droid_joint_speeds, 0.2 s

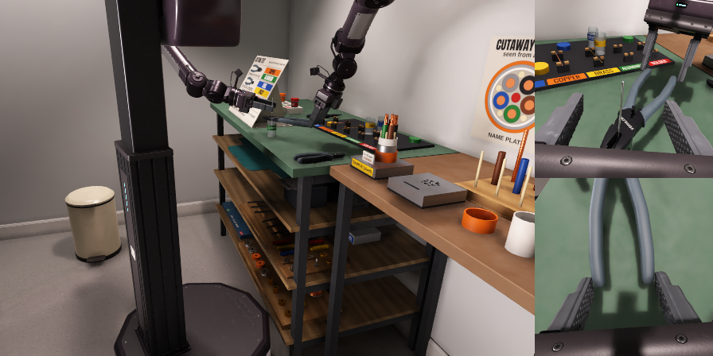R joints 84 23 -113 83 -49 18 37, 467 -12 927, -18 38 -91, 91 42 0, 60. L joints 3 70 -72 116 35 10 41, 391 146 962, 75 -63 -21, -64 -77 0, 78. Torso joints 849. Base. Camera -345 -975 1187, 51 79 -35, 84 -54 2

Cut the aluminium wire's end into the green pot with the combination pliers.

[0.00, 0.00, 0.00, 0.00, 0.00, 0.00, 0.00, 0.51, 0.38, 0.45, 0.12, 0.28, -0.92, -0.10, 0.18, 0.29, 0.000, 0.000, 0.000, 0.00]
